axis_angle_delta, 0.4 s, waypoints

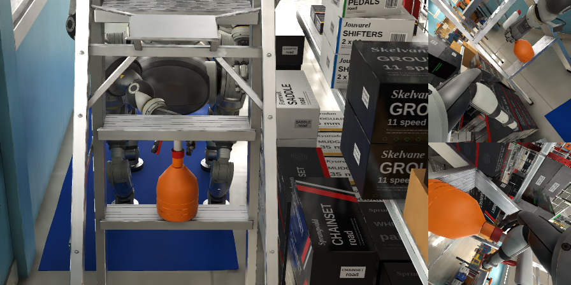R 741 16 540, 94 -6 -34, 6 100 0, 69, tips 12 -6 104, 18 76 105, 3 76 105, -11 75 102, -23 78 91. L 470 188 604, 0 0 -100, -100 0 0, 81, tips 13 10 103, 18 -89 104, 3 -89 105, -11 -90 102, -24 -88 86. Camera 2254 34 1327, -89 5 -45, 4 100 3

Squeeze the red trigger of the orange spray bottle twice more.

right position: 0.0 0.4 0.0; gripper: 5.8; thumb: 0.0 0.3 0.1; index: 0.0 -0.8 0.0; middle: 0.0 -0.6 0.0; ring: 0.0 -1.0 0.0; little: 0.0 -1.1 0.1
left position: 0.0 0.0 0.0
